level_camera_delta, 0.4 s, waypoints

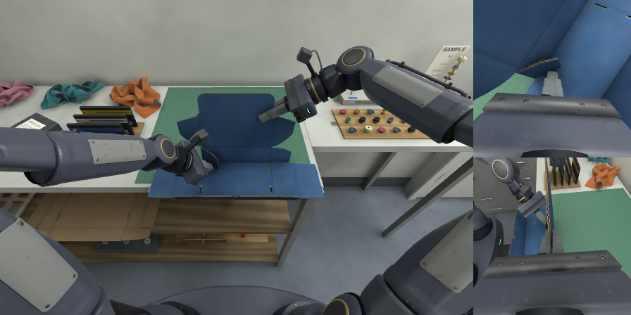R 70 365 459, -82 57 2, 1 -2 100, 3. L -86 537 427, 41 79 45, 48 23 -84, 0. Base. Head 0 49. Camera 1379, 0 75 66, 100 0 0

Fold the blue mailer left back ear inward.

R500506499498500500497 L489498494497507510501 B500500500
